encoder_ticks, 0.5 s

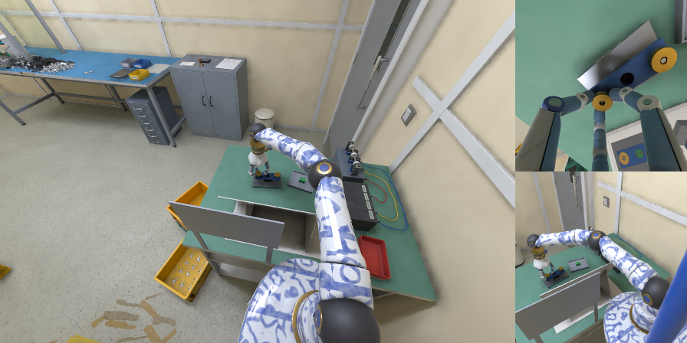R joints -1 80 73 56 -72 82 -155, 607 285 72, 0 0 -100, -87 -49 0, 25, tips 0 -20 146, 21 10 147, -17 7 146. Torso joints 595. Base. Head 11 49. Camera 17 167 766, 65 13 -75, 20 -98 0
2036,2953,2884,2690,1229,2983,290,25,0,-20,146,21,10,147,-17,7,146,595,0,0,2048,2178,2601

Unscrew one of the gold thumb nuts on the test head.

2031,2931,2839,2693,1274,2960,850,39,0,-28,146,25,14,147,-23,13,146,595,0,0,2048,2178,2601
